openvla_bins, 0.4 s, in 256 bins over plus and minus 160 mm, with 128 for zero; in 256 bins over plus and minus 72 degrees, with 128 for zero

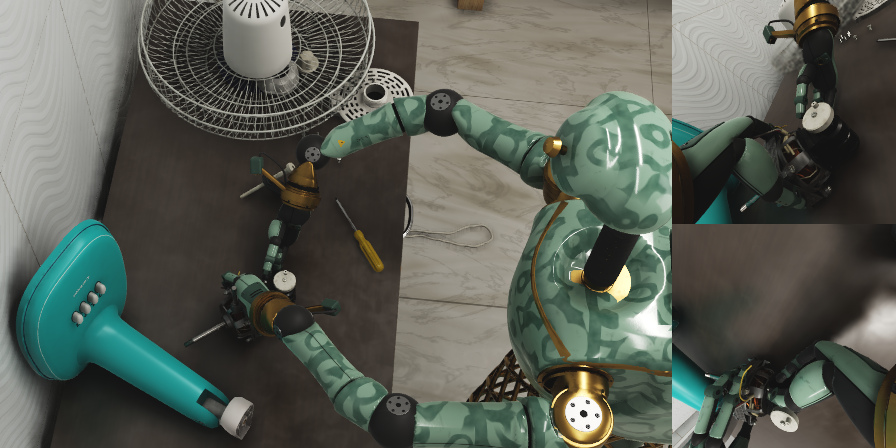R -108 75 1764, -31 85 -44, -7 44 90, 4, tips 13 27 104, 13 51 105, 5 37 62. L -133 127 1735, -15 39 91, 60 77 -23, 71, tips 4 1 103, 19 -84 106, 4 -81 105. Camera 1615, 3 -50 -86

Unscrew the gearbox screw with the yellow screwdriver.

127 134 124 128 128 128 13 128 128 128 128 128 128 128 128 128 128 128 128 128 128 128 177 128 128 128 128 128 128 128 128 128
